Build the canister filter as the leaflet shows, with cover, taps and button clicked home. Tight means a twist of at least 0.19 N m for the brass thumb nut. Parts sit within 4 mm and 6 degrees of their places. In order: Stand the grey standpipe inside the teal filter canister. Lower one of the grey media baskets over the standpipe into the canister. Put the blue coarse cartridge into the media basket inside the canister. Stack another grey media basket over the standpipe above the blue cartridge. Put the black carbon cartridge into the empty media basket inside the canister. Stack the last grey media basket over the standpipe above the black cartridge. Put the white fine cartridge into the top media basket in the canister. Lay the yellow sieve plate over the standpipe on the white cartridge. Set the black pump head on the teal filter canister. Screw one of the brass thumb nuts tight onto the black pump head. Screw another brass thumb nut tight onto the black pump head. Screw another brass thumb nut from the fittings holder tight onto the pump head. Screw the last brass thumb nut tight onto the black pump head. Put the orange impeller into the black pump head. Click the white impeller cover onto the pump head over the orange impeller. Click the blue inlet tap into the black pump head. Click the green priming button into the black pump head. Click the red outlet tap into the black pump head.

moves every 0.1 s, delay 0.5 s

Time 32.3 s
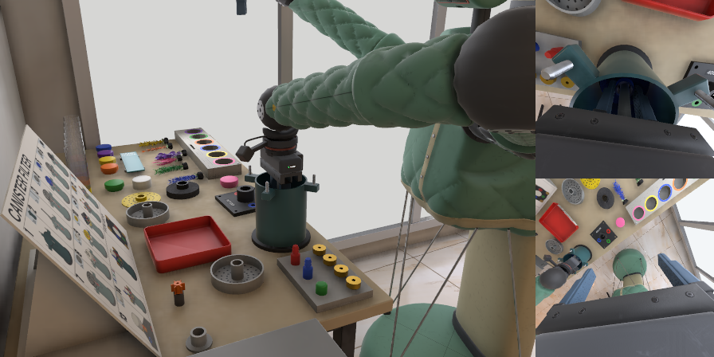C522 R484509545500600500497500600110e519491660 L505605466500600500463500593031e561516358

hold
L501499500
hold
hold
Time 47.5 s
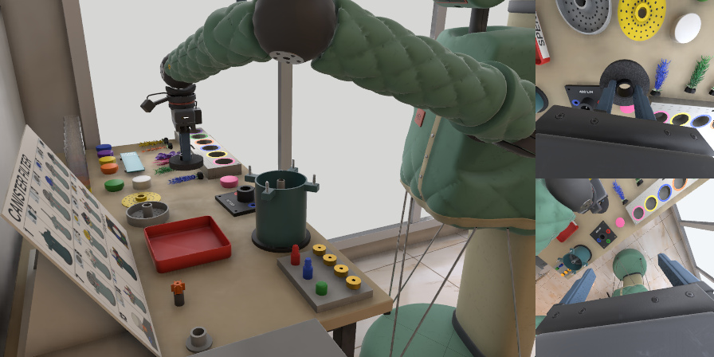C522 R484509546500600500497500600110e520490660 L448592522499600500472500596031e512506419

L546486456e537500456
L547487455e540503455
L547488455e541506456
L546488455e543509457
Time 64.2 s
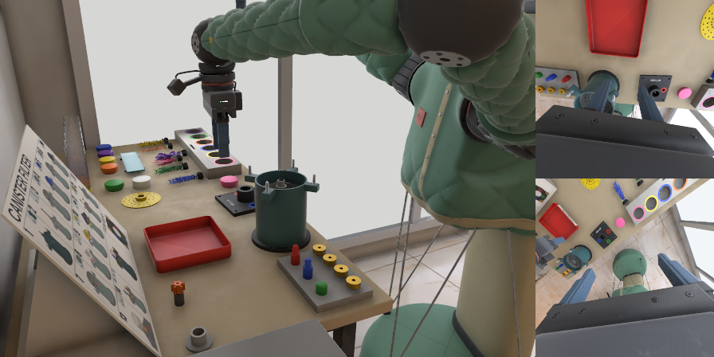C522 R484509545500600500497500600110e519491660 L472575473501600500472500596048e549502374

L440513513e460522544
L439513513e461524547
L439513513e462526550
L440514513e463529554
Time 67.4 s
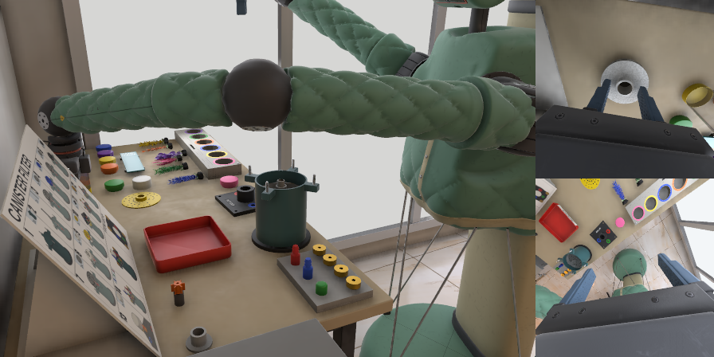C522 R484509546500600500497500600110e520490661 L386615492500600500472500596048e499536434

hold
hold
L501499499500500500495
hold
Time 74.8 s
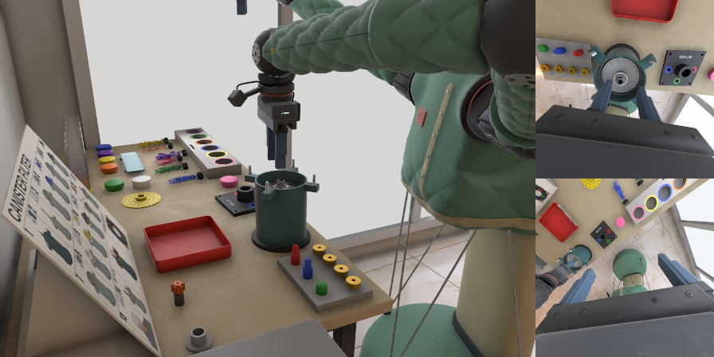C522 R484509545500600500497500600110e519491661 L502576468500600501472499596045e567505360

L444519533e450510544
L444519532e452513544
L446518531e456516544
L445519532e458519546
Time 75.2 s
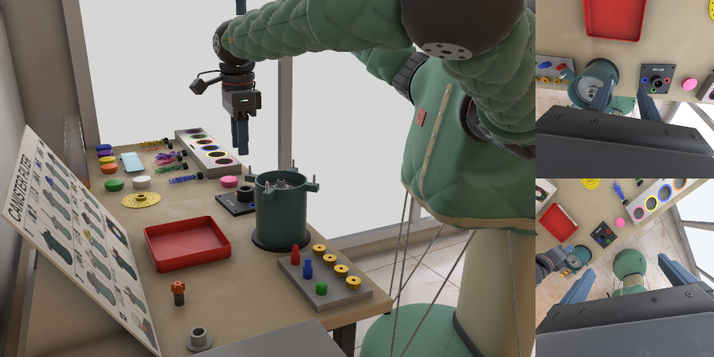C522 R484509545500600500497500600110e519491660 L482576480501600500472501596045e551500373

L444520532e458522549
L444520532e460524551
L446521531e463527551
L449526529e465532551
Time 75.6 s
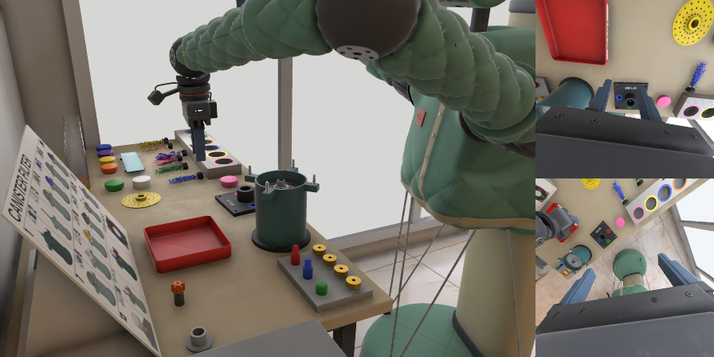C522 R484509545500600500497500600110e519491660 L458584494501600499472501596045e532502391

L459534522e472534542
L471541515e477536533
L485537507e484532520
L495528501e490523511
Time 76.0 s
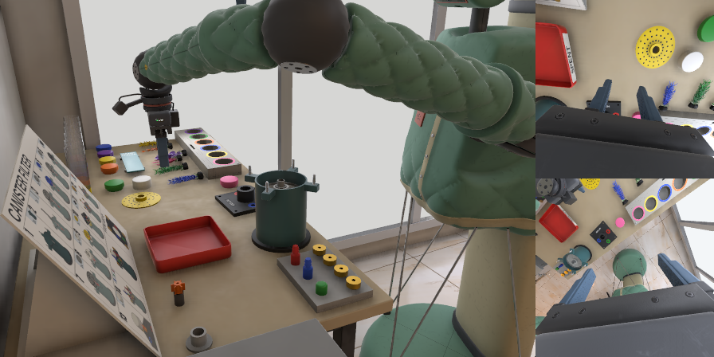C522 R484509546500600500497500600110e520490661 L433593508501600500472501596045e516508410

L501515499
hold
hold
hold
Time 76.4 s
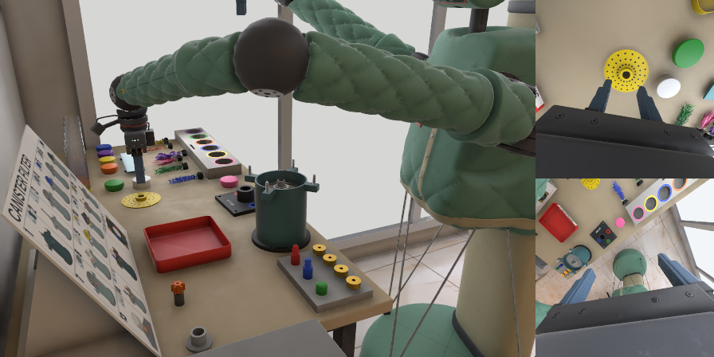C522 R484509546500600500497500600110e520491660 L418606516501600499472501596045e504520428

hold
hold
L501498497
hold
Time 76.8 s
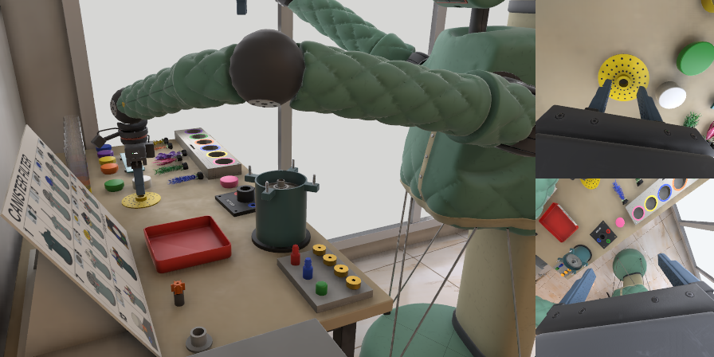C522 R484509546500600500497500600110e520490660 L417614517500600500472500596045e503524429

L501498498
hold
hold
L501505498
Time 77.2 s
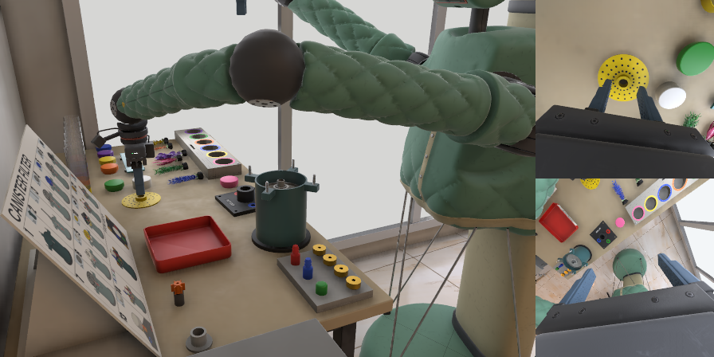C522 R484509546500600500497500600110e520490660 L417614517500600500472500596045e503524429

L502511498
L502513498
L501511498
L501506498
hold
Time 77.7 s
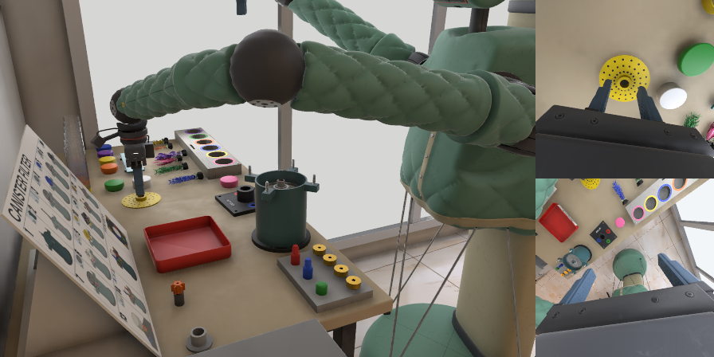C522 R484509546500600500497500600110e520490660 L417614517500600500472500596045e503524429

hold
L501498499501500500477
hold
hold
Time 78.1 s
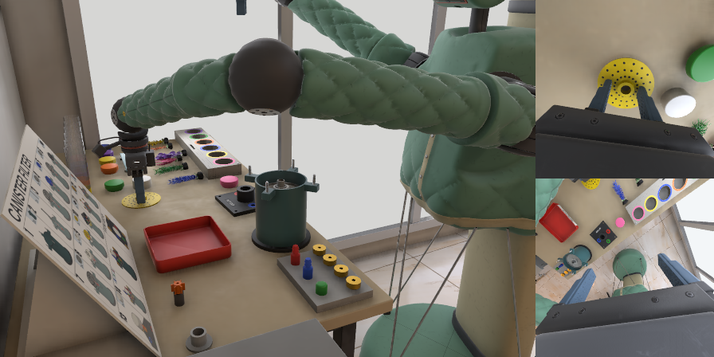C522 R484509546500600500497500600110e520490660 L417620516500600499472501596045e502527428

L501498500
hold
hold
hold
hold
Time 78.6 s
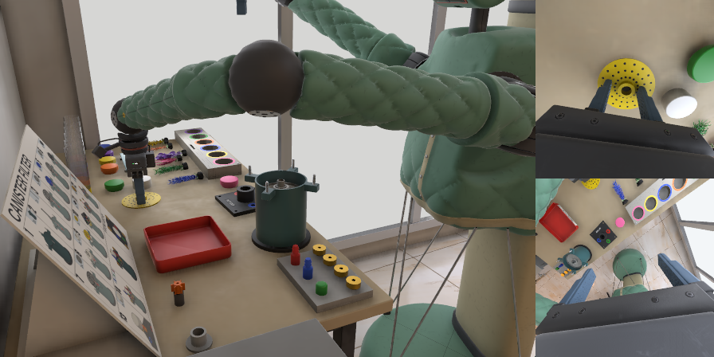C522 R484509546500600500497500600110e520490660 L417620516500600500472500596042e502528428

hold
hold
L501498500
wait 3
L502485499e499497505
L504470498e502489502
L511454494e507481494
L520447488e512478485
L532446482500500500500e518474475
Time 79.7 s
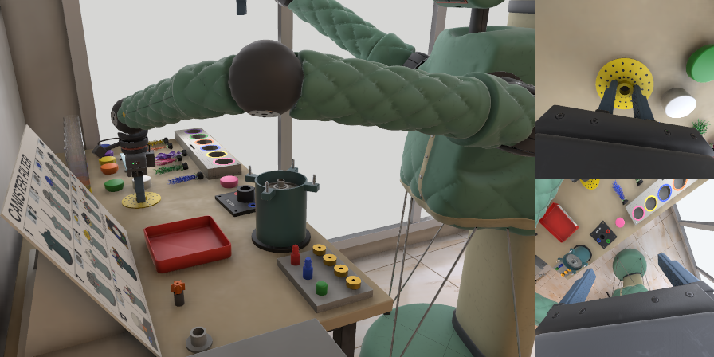C522 R484509546500600500497500600110e520490660 L417620516500600500472500596027e502528428

L542453476e523474468
L549463472
L553471470
L557477468e531488457
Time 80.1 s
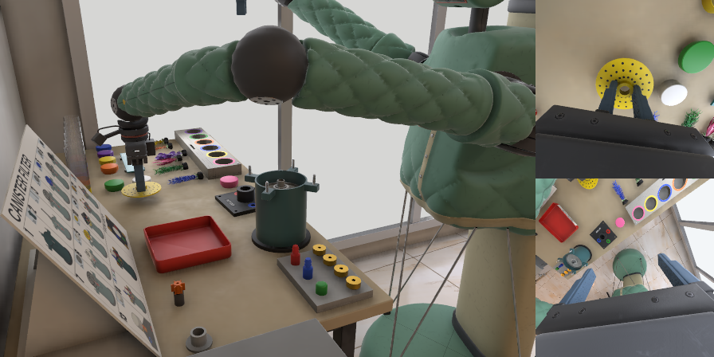C522 R484509546500600500497500600110e520490661 L419609515500600500472500596027e504521426

L558481467e533489458
L559483466e535492458
L559484467e536495459
L559483467e538498460
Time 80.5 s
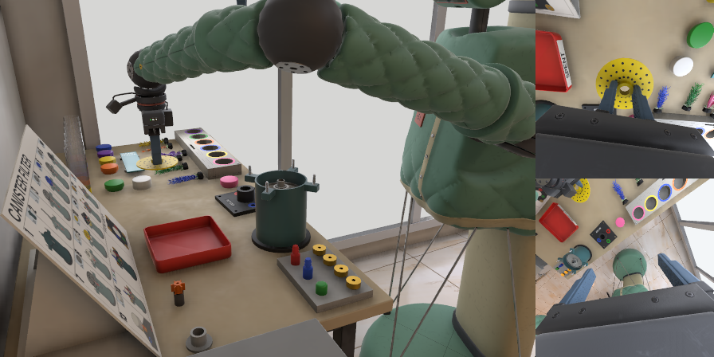C522 R484509546500600500497500600110e520491660 L435590506499600500472500596027e516508411

L559483467e540499461
L557484468e541502462
L558484468e543504463
L555490469e542509465
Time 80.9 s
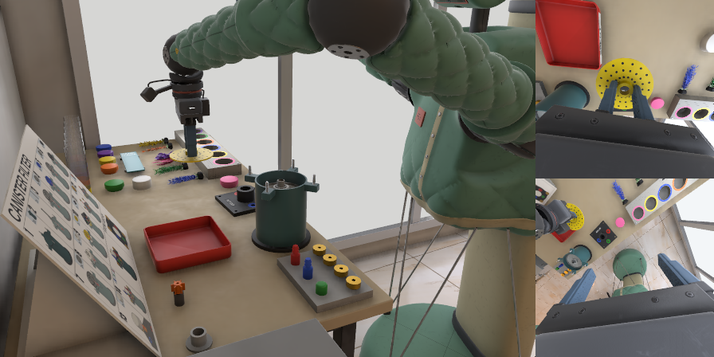C522 R484509546500600500497500600110e520491661 L456582494499600500472499596027e532501391

L550499472e537513469
L537514479e524516477
L524526487e510517486
L512530495e498516493
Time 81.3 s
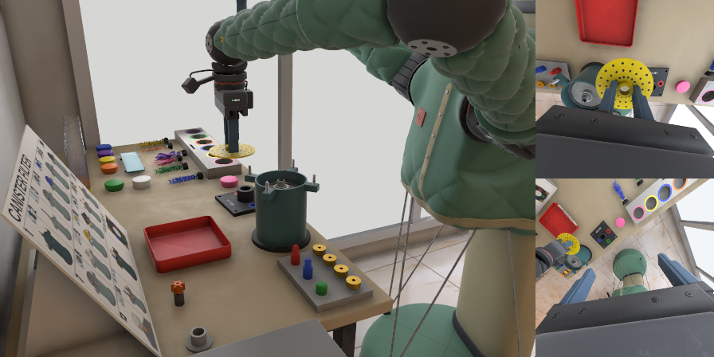C522 R484509545500600500497500600110e520491661 L483574479499600501472499596027e551499373

L504525499e492512499
L501514501e492507501
Le495503501
hold
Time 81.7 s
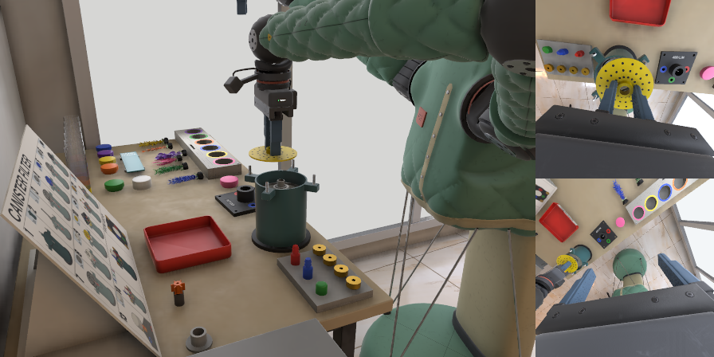C522 R484509545500600500497500600110e519491660 L502573468499600501472499596027e568503360

hold
L501499501
hold
L500500502
